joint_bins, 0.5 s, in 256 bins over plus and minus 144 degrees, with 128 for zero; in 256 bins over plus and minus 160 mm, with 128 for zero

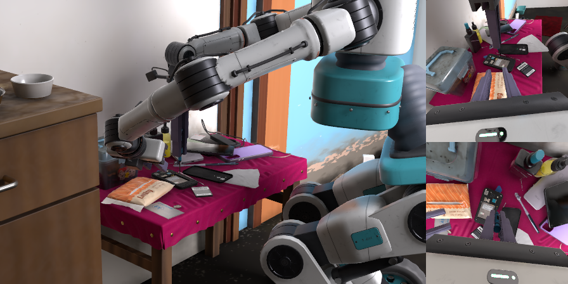R joints 66 16 -83 75 67 -85 -104, 496 -60 75, 0 0 -100, -29 -96 0, 13. L joints 67 37 -103 66 -27 47 -104, 509 77 80, -1 -82 -57, -100 1 0, 30. Torso joints 88. Base. Camera -95 1618 706, 27 -91 -32, -96 -29 2

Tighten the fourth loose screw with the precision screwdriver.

124 127 134 128 123 124 183 0 128 128 128 128 128 128 128 59 128 128 128 128
